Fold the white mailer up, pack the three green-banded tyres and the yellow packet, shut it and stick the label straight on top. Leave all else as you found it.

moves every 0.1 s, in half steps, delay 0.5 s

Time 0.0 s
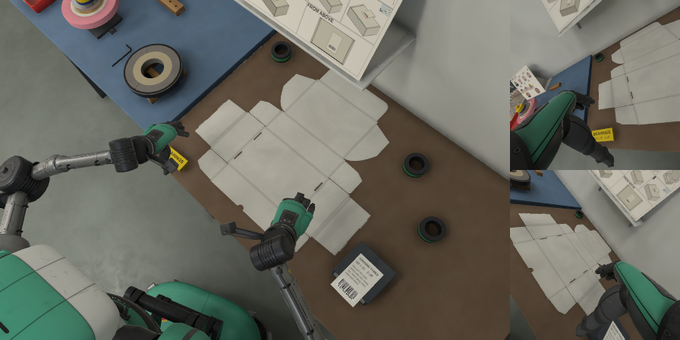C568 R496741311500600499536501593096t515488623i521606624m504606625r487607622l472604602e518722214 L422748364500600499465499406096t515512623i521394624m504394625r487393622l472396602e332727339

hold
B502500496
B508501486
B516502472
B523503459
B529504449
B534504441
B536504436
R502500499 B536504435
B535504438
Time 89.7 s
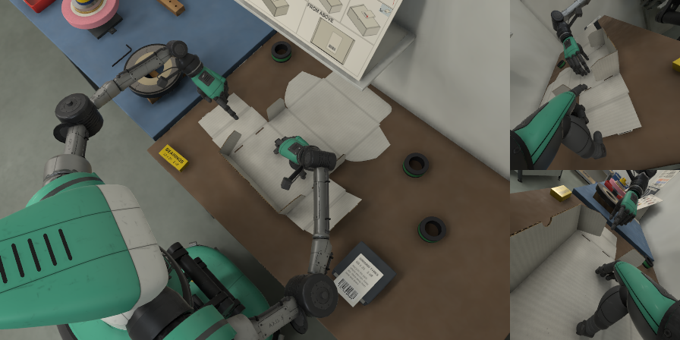C568 R498794371500600502434499575096t516490622i521606624m504608625r487607622l472604602e509745271 L440789423506600495419508558055t516479607i526360600m507456575r490460566l479461560e361733385

hold
Rm502491502
hold
hold
hold
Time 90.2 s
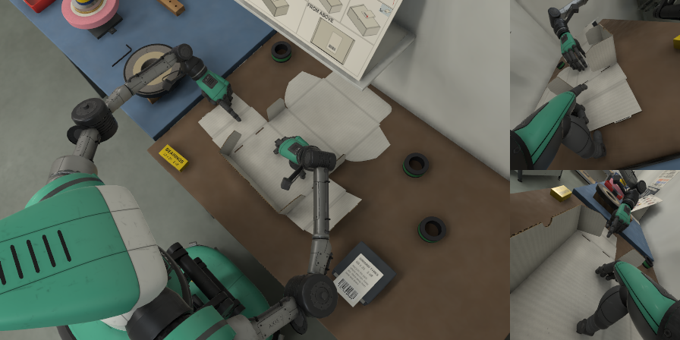C568 R498794371500600502434499575096t516492623i521606624m503608625r487607622l472604602e509745272 L441798425510599493421512559054t517478606i526360600m507456575r490460566l479461560e368737384

Rt499501500
hold
Rm502491501
hold
Rm502490501
Rm502490502
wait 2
Rm503489503
Rt500501500
hold
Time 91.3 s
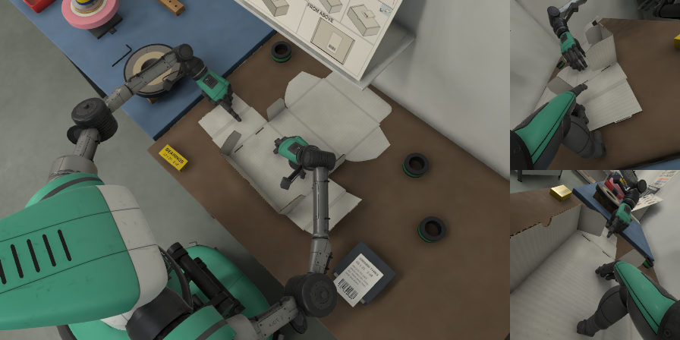C568 R497794371500600501435499576096t515491623i521606624m503607624r487607622l472604602e508745272 L441798425509599493420512559055t517478606i526360600m507456575r490460566l479461560e368737384

L500510500
hold
Rm502488503
Rt501500501
hold
Rt500497500
hold
Rt500496499
Rm502488502
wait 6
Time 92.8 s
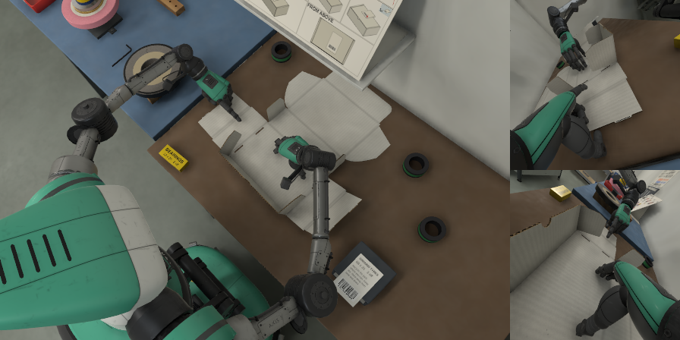C568 R497794371500600502435499576096t516488622i521606624m504607625r487607622l472604602e509745272 L441798425509599493420512559055t517478606i526360600m507456575r490460566l479461560e368737384

L509510495504502507500
L515510491510502513500
Rm503488502 L518508487509502511500
L515504486
L511502491
L507498496497500499500
Rm500493502 L505488497493500492500
Rm500494502 L505476497489500486500
Rm499495502 L504468495484500482500
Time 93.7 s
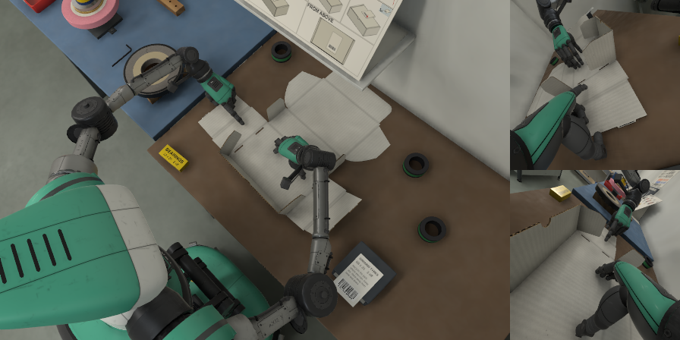C568 R497794371500600502435499576096t516487622i521606624m505605625r487607622l472604602e509745272 L443798424502600499421503561057t517480606i526360600m507456575r490460566l479461560e368736385

Rm499496502 L506466494480500475500
Rm499498502 L508466493476500472500
Rm499499502 L509468492476500472500e503504498
Rm499499502 L508468493477500474500
Rt499500501m499500502 L508468490480500475500
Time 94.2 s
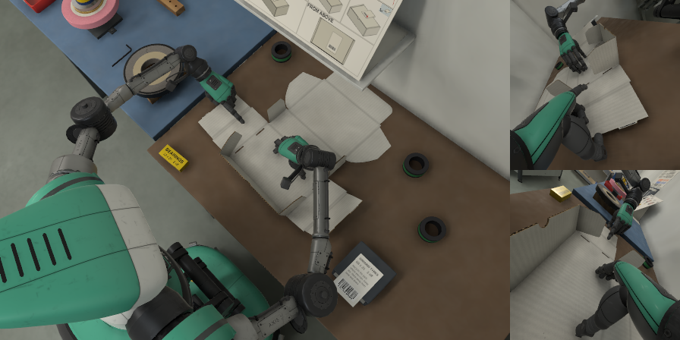C568 R497794371500600502434499575096t516487622i521606624m506602625r487607622l472604602e509745271 L444795423509599493421512560058t516482607i526360600m507456575r490460566l479461560e368736384

Rm498500502 L516472483485500483500
Rm498501501 L521472480492502491500
Rm498502501 L525468476498502501500
Rm498503501 L529464471504500507500
L536454464511498514500
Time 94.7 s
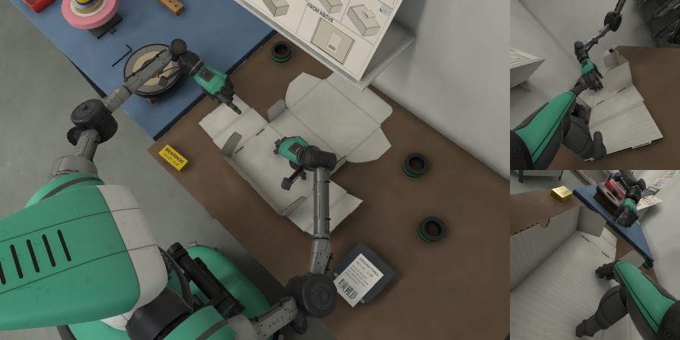C568 R498793370500600502434499575096t516487622i521606624m505603626r487607622l472604602e508745271 L447785420534591475428542555056t517479606i526360600m507456575r490460566l479461560e367738384

Rm498504501 L543448455514500519500
L550448448513500518500e501470509
Rm498505500 L555456443510500513500e510476508
Rm497505500 L555470441507500508500e515488505
Rm497506500 L553482444e518498503
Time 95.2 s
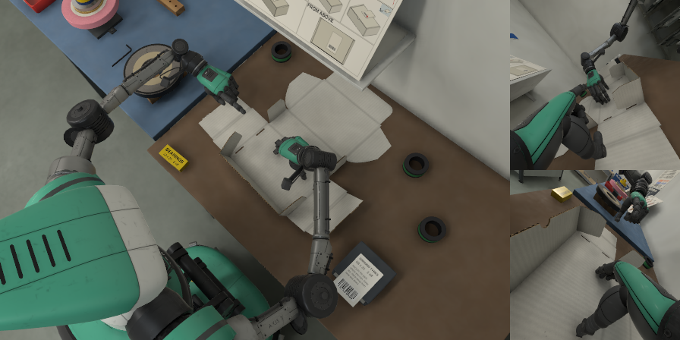C568 R498793370500600502434499575096t515488623i521606624m505603626r487607622l472604602e509745271 L453776413536589473429545554056t517479606i526360600m507456575r490460566l479461560e365737383

L534490468
Rm497506500 L513498490
Rm497507500
hold
L500502504
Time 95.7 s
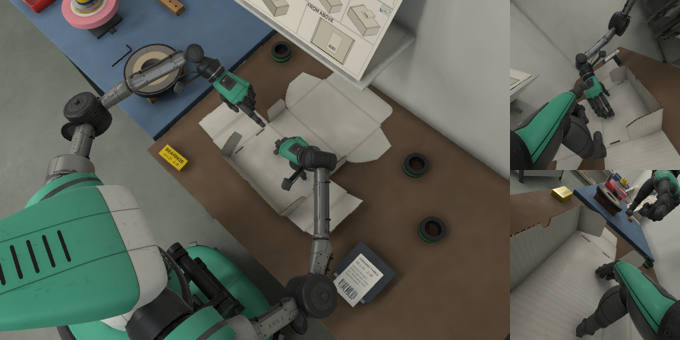C568 R498794370500600502434499575096t515488623i521606624m504604625r487607622l472604602e509745271 L467764398524595482424530558056t517479606i526360600m507456575r490460566l479461560e366731386

hold
hold
Rt501500500
hold
Rm499504501
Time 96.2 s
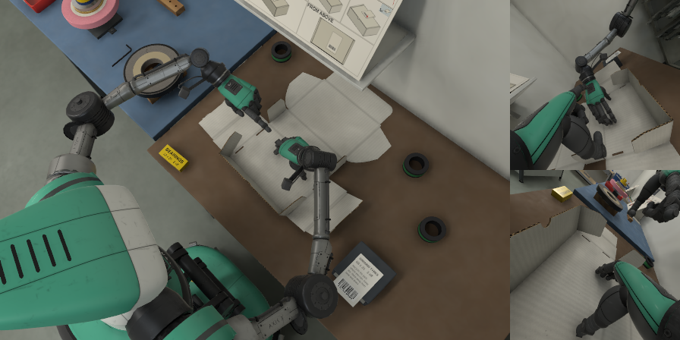C568 R498794370500600502434499575096t515488623i521606624m503607625r487607622l472604602e509745271 L470763395524595482424530558056t517479606i526360600m507456575r490460566l479461560e367731386

hold
Rt500501500m499503501
hold
Rt500500501
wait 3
R500524500 L473510537503500505500
R500528500 L446518573506500510500
Rm498502501 L435522586509500511500
R497528499 L438526582509500511500
L444542574507500512500e498494501
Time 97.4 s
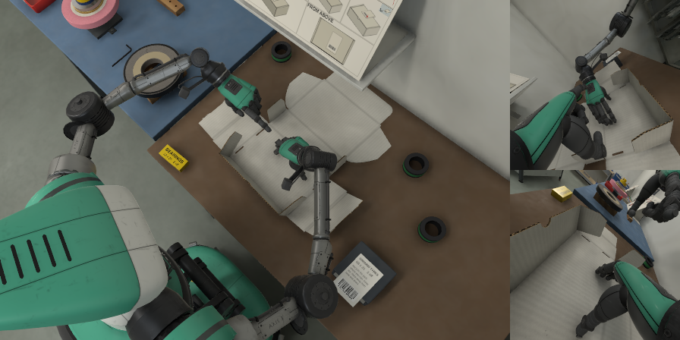C568 R498794370500600502434499575096t515488623i521606624m504607625r487607622l472604602e509745271 L470763395524595482424530558056t517479606i526360600m507456575r490460566l479461560e367731386

L452558564506500510500e503498501
L459578555505500509500
Rt500501500 L464590548504500507500
Rm499502501 L470590539503500505500
L478584532
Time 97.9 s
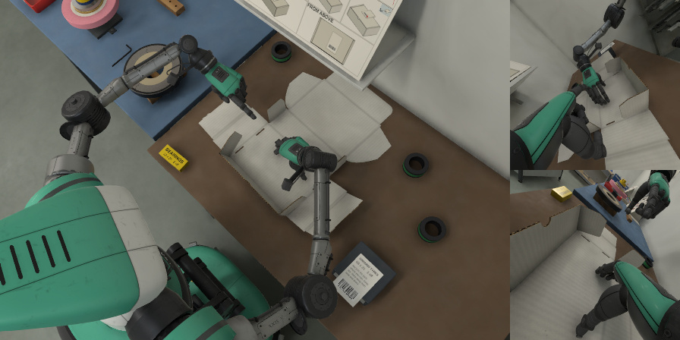C568 R498794370500600502434498575096t515487622i521606624m504607625r487607622l472604602e509746271 L456767410517598487423521560056t517479606i526360600m507456575r490460566l479461560e365730386

Rt500499499 L488566519504500502500
Rt500497499 L499548505
L510530497507500508500
Rt500498499 L514518492511498514500
L516508488509500511500
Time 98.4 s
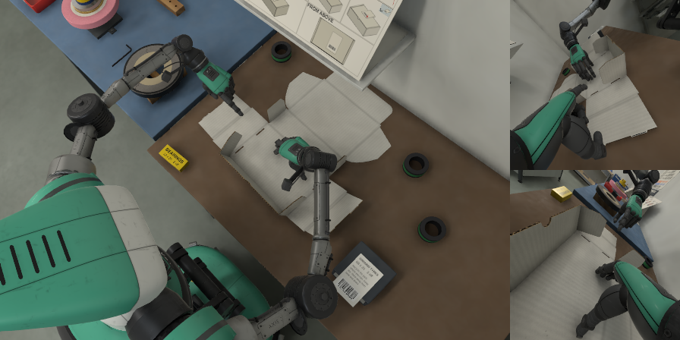C568 R498794370500600503434498575096t515487622i521606624m504607625r487607622l472604602e509746271 L444787424511599491421514560056t517479606i526360600m507456575r490460566l479461560e368734385

L515506486
Rt500502502 L511504491498500501500
Rt500503502 L509502495
Rt500503502m499502502
hold
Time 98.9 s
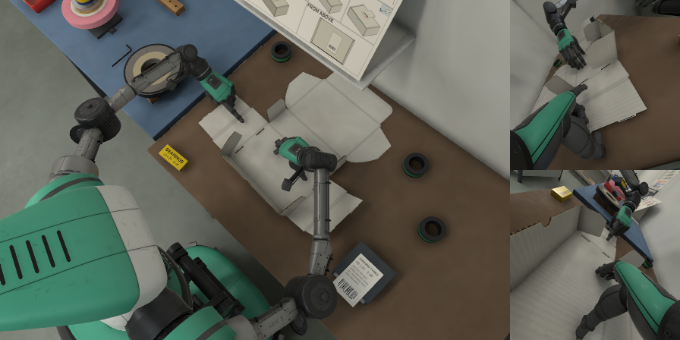C568 R498794370500600503434498575096t515485621i521606624m504607625r487607622l472604602e508746271 L443798425505600497421506560056t517479606i526360600m507456575r490460566l479461560e370736384

Rt501503501
Rt501504501
hold
Rm499502501 L508494498497500495500
Rt500503501 L508484498492500491500
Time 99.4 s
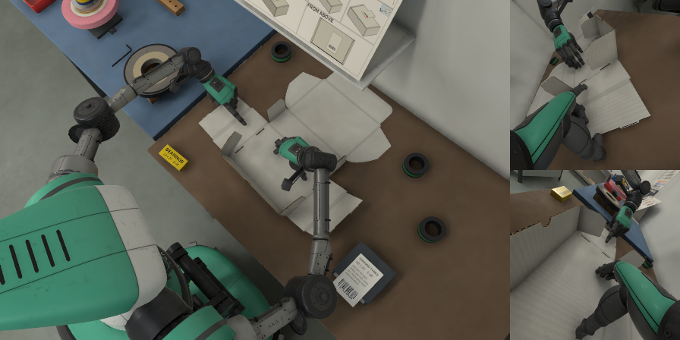C568 R498794370500600503434498575096t515485622i521606624m504606625r487607622l472604602e509746271 L445798423502600498421503561058t516482607i526360600m507456575r490460566l479461560e370736385

L508476498486500485500e498494501
L510472497483500480500
L511470495481500476500
L512470493477502474500
L513470490476502472500
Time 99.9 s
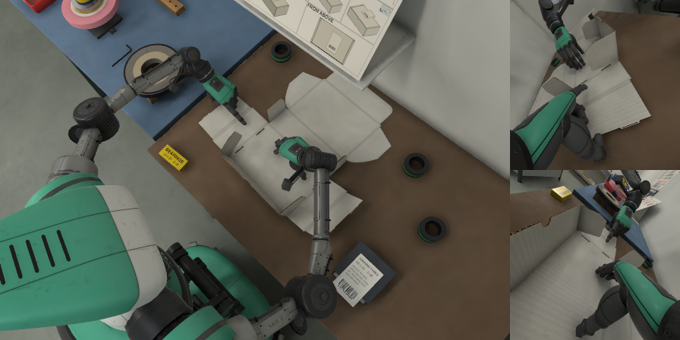C568 R498794370500600503434498575096t515487623i521606624m504606625r487607622l472604602e509746271 L445797423505600497421506561059t516482608i526360600m507456575r490460566l479461560e370736384

L516470488476500472500
L518470484481500476500
L523472479485502483500
L528476473489502490500
L530480472
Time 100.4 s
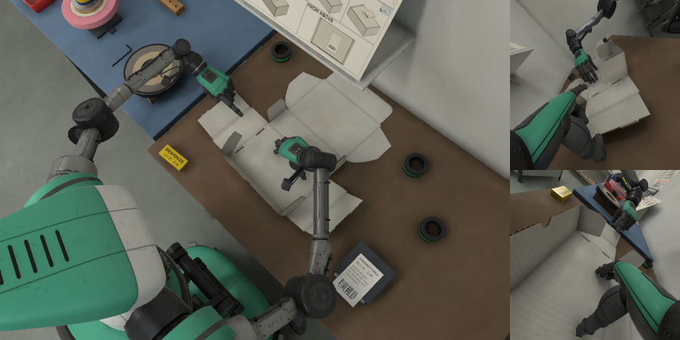C568 R498794370500600502434498575096t515488623i521606624m504606625r487607622l472604602e508745271 L446789422525595482425531558059t516482607i526360600m507456575r490460566l479461560e369737384

Rt501503500 L520488483
hold
hold
Rt501504501
Rm499501501
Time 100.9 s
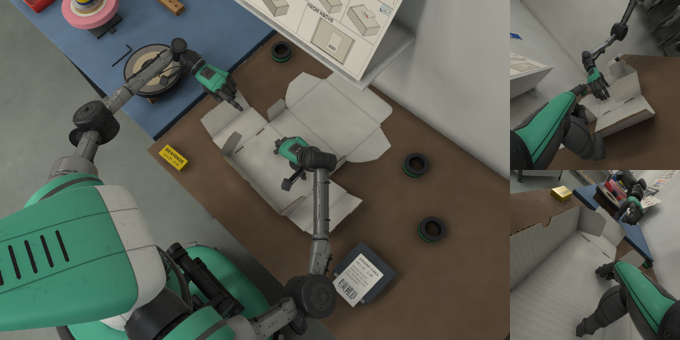C568 R498794370500600502434498575096t515488623i521606624m504607625r487607622l472604602e508745271 L451780417539587470431549553057t516480606i526360600m507456575r490460566l479461560e369739383

hold
Rm499500501
hold
Rt500504501
hold
Rt500503501m498500502
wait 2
Rm499500502
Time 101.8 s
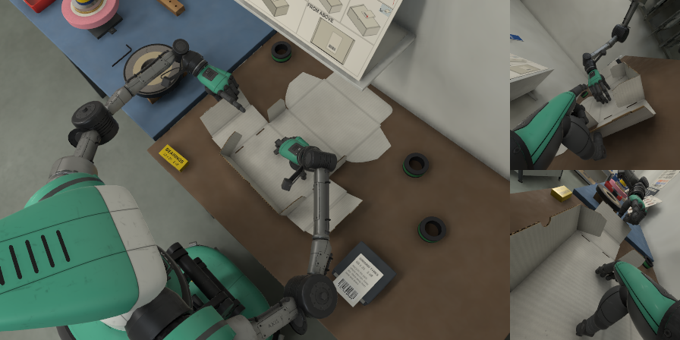C568 R498794370500600502434498575096t515489623i521606624m504607625r487607622l472604602e508745271 L452779415539587470431550553057t516480606i526360600m507456575r490460566l479461560e368739383

hold
Rm499500502
hold
L504500500
L514484489506498506500
Rm499500502 L525466476510498513500e476476507
L534454463513500518500
L543450455514500519500
L548458452511500514500
L550468451508500509500
L549478449
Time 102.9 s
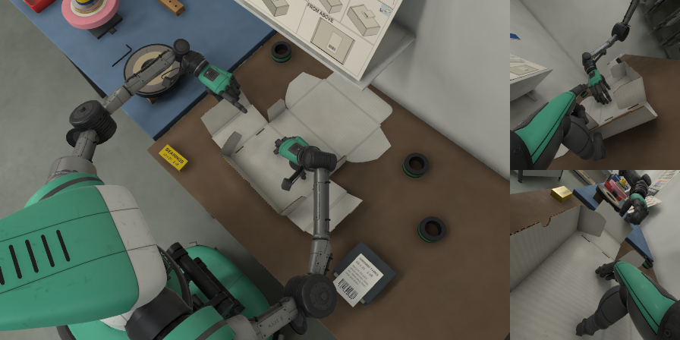C568 R498794370500600502434498575096t515489623i521606624m504606625r487607622l472604602e508745271 L454776413537589472430546554057t516480606i526360600m507456575r490460566l479461560e366738383

L546484453
L530492472
hold
hold
hold
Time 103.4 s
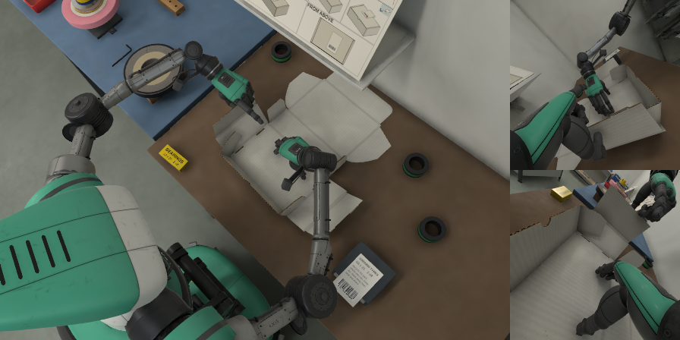C568 R498794370500600502434498575096t515489623i521606624m504607625r487607622l472604602e508745271 L465765401524595482425531558057t516480606i526360600m507456575r490460566l479461560e366732385

hold
L502504503
L502506503
Le498494501
Rm499500501
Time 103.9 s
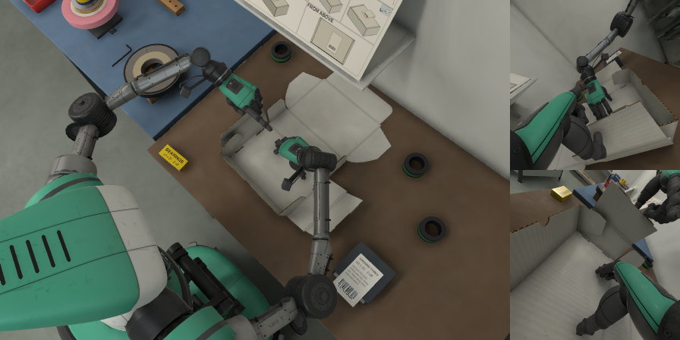C568 R498794370500600503434498575096t515489623i521606624m504606625r487607622l472604602e508745271 L470763395525595481425531558057t516480606i526360600m507456575r490460566l479461560e369732386

hold
hold
hold
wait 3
Rt501503500
hold
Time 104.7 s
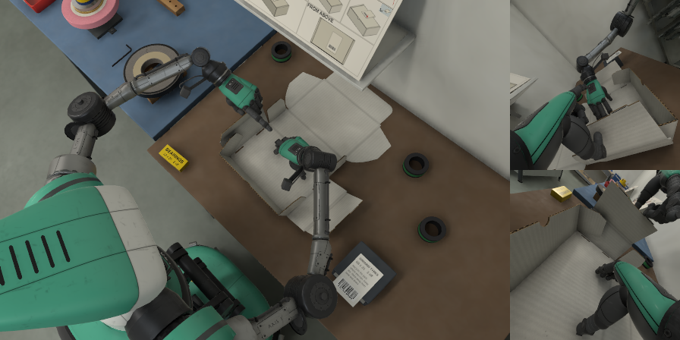C568 R498794370500600502434498575096t515489623i521606624m504607625r487607622l472604602e508745271 L470763395525595482425531558057t516480606i526360600m507456575r490460566l479461560e368732386

hold
Rm499499502
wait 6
Rm499499502
hold
hold
L474504539502500503500
L444502574504500507500
L433494585506500510500
L441486576510500513500
L477480542519506512500
Rt500502501 L512480509528512511500
L533480489534516510500e523474507
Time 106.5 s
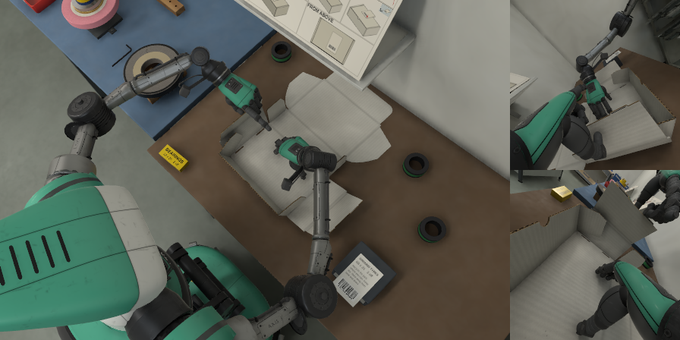C568 R498794370500600502434498575096t516490622i521606624m504607625r487607622l472604602e508745271 L468763398524596482424529559056t516480606i526360600m507456575r490460566l479461560e368731386

L536480485531516509500
L524488493519510505500
Rm500499501
hold
L502502503
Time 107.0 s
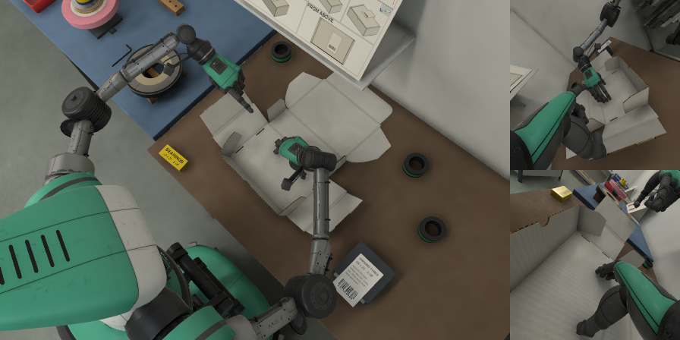C568 R498794370500600502434498575096t516490623i521606624m504606625r487607622l472604602e508745271 L457760411514599495425514565056t517479606i526360600m507456575r490460566l479461560e368727387

hold
Rm499500502
hold
L503502501
hold
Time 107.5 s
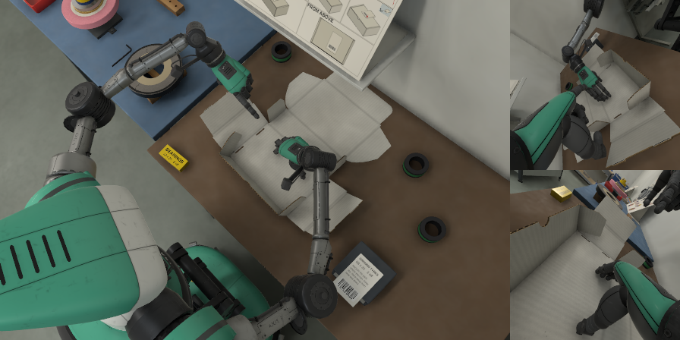C568 R498794371500600502434498575096t516490623i521606624m504606625r487607622l472604602e508745271 L462757410510599510430500571056t517479606i526360600m507456575r490460566l479461560e371723388

hold
hold
hold
hold
Rm500500502 Lt500500501i499501501
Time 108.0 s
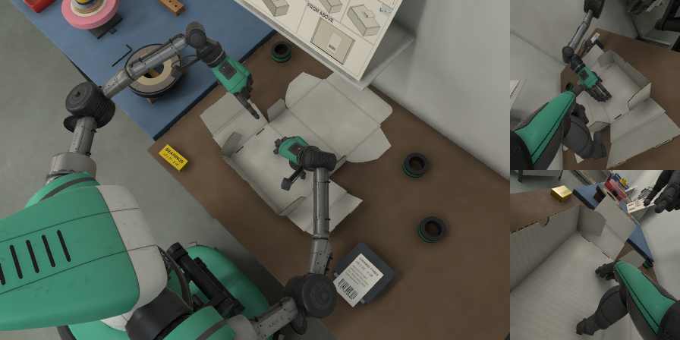C568 R498794371500600502434498575096t516491623i521606624m504606625r487607622l472604602e508745271 L462756409510599510430501571056t517479606i526360600m507456575r490460566l479461560e371723388

Rt499502500 Lt500504507i498508508m499500509r500500503l500500501
Lt499514515i497520516m498491529r499500521l501503511
Lt499527516i496529520m497464546r497478548l499493536
Rt499502501 Lt499527509i497521513m498442539r497442551l495462547
Li498513507m499448519r498441531l491435529
Lt500508498i499508503r500460507l494445506
Rt499502500 Lm501489499r501482498l498471493
Lr500491499l500490495
Rm499501501 Lt500501500l500496498
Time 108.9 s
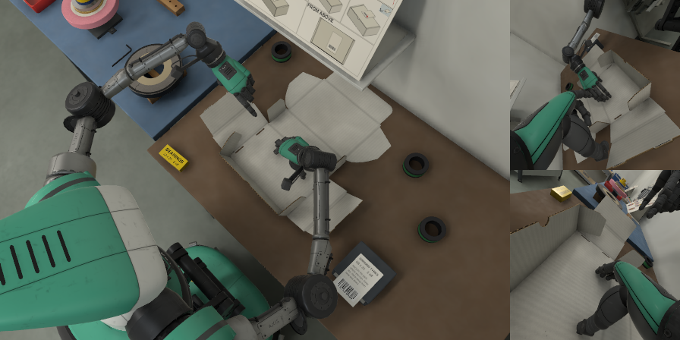C568 R498794370500600502434498575096t516491623i521606624m504607625r487607622l472604602e508745271 L462756409510599510430501571074t515499624i522383619m504436616r489452604l480461586e371723388

hold
Lr500499500
hold
hold
hold
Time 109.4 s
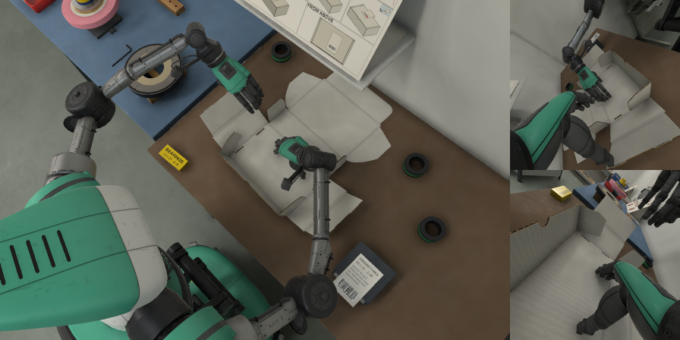C568 R498794370500600502434498575096t515491623i521606624m504606625r487607622l472604602e508745271 L462756409510599510430501571096t515512623i521395624m504394625r488394622l472396603e371723388

Rm499500501
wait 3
Rt500503501
hold
Rm499500502
L505504504t500497501i500507502m500503500r500503500l500502501
Rt500502500 L514512503t500495501i500510501m500505500r500505500l501503502
L524518504i500509501m500506500
Rm500500502 L527522507t500495500i500506500m500506500r500504500
Rt500501500 L529522506t500494500i500506500m500506500r500504500l500502501
L528522504t500494500i500506500m500506500r500504500l500502501
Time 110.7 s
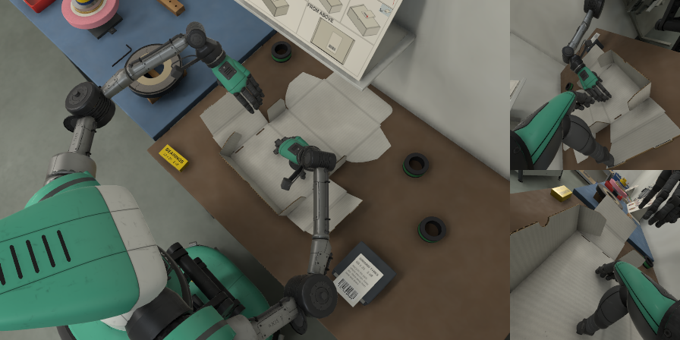C568 R498794370500600502434499575096t515491623i521606624m504606625r487607622l472604602e508745271 L462756409510599510430501571096t515512623i521395624m504394625r487393622l472396602e371723388

L528522504t500493500i500506500m500505500r500504500l500502501
L528522504t500493500i500506500m500505500r500504500
L528524504t500493500i500506500m500505500r500504500
L528524504t500494500i500506500m500505500r500504500l500501501
L528522504t500494500i500506500m500505500r500504500
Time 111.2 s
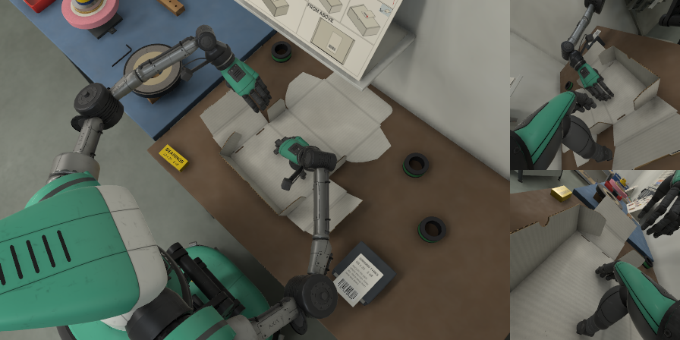C568 R498794370500600502434498575096t516491623i521606624m504607625r487607622l472604602e508745271 L468761410510599509430501571082t515503624i521408625m504403625r488401622l472400604e376725388

Rm499500501 L528522504t500494500i500505500m500505500r500504500l500502501
L528522504t500495500i500505500m500505500r500504500l500505502
L526520505t500495500i500505500m499505500r500505500l500505502
L526520508t500496500i500505500m499505500r500505500l500505502
R501528497 L524520509t500496500i500504500m500505500r500505500l500506501
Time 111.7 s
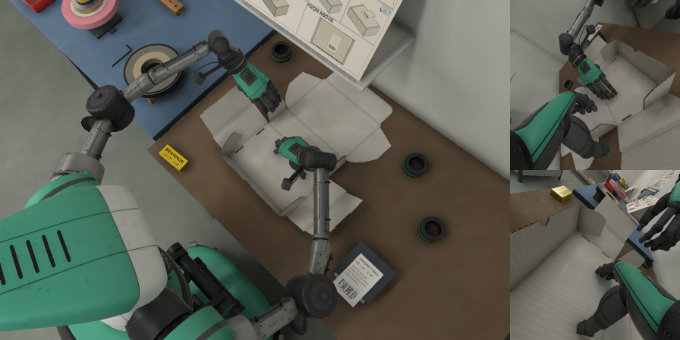C568 R498794370500600502434498575096t516491623i521606624m504606625r487607622l472604602e508745271 L475766410510599509430501571064t515493624i521418625m504411625r488407622l472401605e384726387

L523520507t500497500i500504500m500505500r500505500l500504500
L521518508t500497500i500504500m500505500r500505500l500503500
L520518509t500497500i500504500m500505500r500505500l499499499
L518516510t500497500i500504500m500505500r500505500l499497498
L514516512t500497500i500504500m500505500r500505500
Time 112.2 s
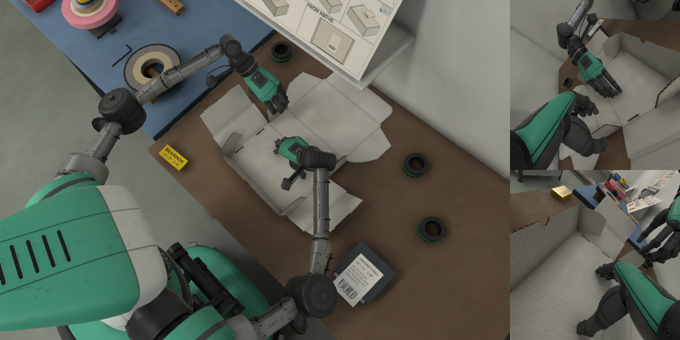C568 R498794370500600502434498575096t515490623i521606624m504606625r487607622l472604602e508745271 L482771410510599509430501571048t515486624i521426625m504419625r488414622l473410609e391728385

L514516512t500497500i500504500m500505500r500505500l499492498
Rm499500502 L513516513t500497500i500504500m500505500r500505500
L511514514t500496500i500504500m500505500r500505500
L510514513i500504500m500505500r500505500
L511512510t499496500i500504500m500505500r500505500
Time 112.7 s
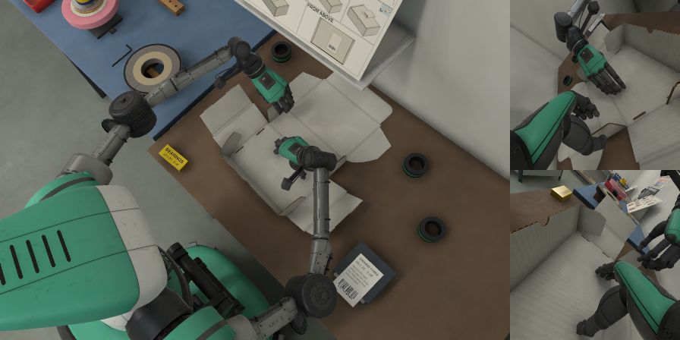C568 R498794370500600502434498575096t516490623i521606624m504606625r487607622l472604602e508745271 L487775412510599509430501571037t515482624i521432625m504427625r488422622l474418611e399728383

L508512509t499496500i500504500m500505500r500505500
L507510508i500504500m500505500r500505500
L505508509t500497500i500505500m500505500r500505500
L505506509t500497500i500505500m500505500r500505500
L506506506t500496500i500505500m500505500r500506500
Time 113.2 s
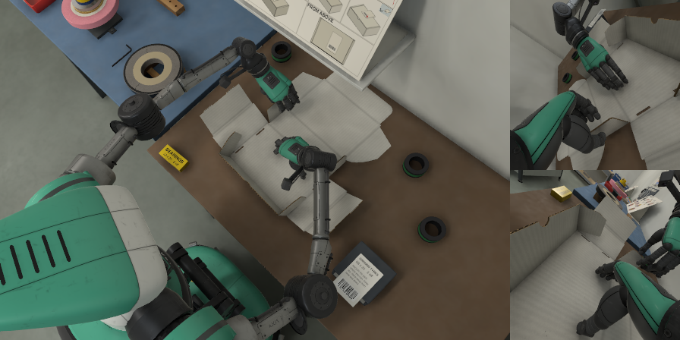C568 R498794370500600502434498575096t516490623i521606624m504606625r487607622l472604602e508745271 L490779415510599509430501571024t515476624i521439625m504435625r488430622l472410609e406727380

Lt500496500i500505500m500505500r500506500
Lt500496500i500504500m500505500r500506500
Lt500496500m500505500r500506500
Lt500496500r500506500
Lt500496500r500505500
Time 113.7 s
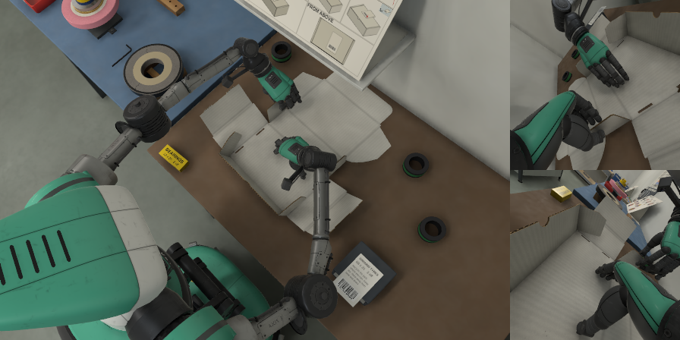C568 R498794370500600502434498575096t516490623i521606624m504606625r487607622l472604602e508745271 L491780416510599510430501571013t515472624i521445625m504442625r488437622l472410609e409727378

Rt499502500 Lt500496500
Lt500497499i500503499m500502499r500506499
Lt501489496i500507497m500504498
Lt502482493i499511496m501506497
Lt502481493i499511496m501506497l500501500
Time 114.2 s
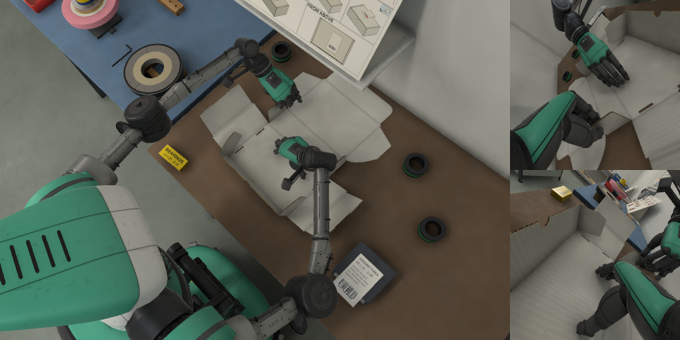C568 R498794370500600502434498575096t516491623i521606624m504606625r487607622l472604602e508745271 L491780416510599510430500571002t515466624i521449626m504449625r488447622l472410609e410727378

Li498512495m501507497
Lt502481493
L500504504l500501500
Ll500502501
hold
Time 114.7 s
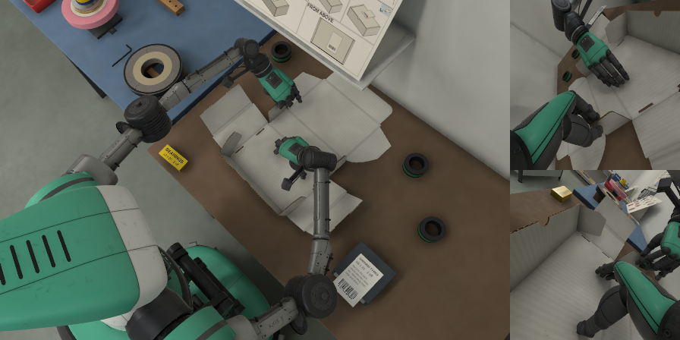C568 R498794370500600502434498575096t516491622i521606624m504607625r487607622l472604602e508745271 L491780416510599510430500571000t515463624i521451625m504450625r488453621l472410609e410727378

hold
Ll500499500
hold
Rm499499501
hold
R499522498
